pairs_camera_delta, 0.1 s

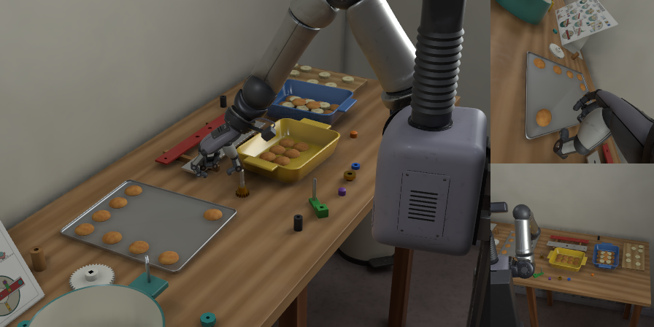R -58 28 1443, 3 87 50, -98 12 -16, 25, tips 14 14 90, 13 65 91, 6 37 62, -8 34 55. Base. Camera 822, -3 -87 -49

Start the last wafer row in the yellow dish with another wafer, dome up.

position x=-11 y=+36 z=+1 rotation rx=-0.2 ry=-0.1 rz=+0.1 grip=+1 thumb thumb_x=+1 thumb_y=-1 thumb_z=+0 index index_x=+0 index_y=-1 index_z=+0 middle middle_x=+0 middle_y=+0 middle_z=+0 ring ring_x=+0 ring_y=+0 ring_z=+0
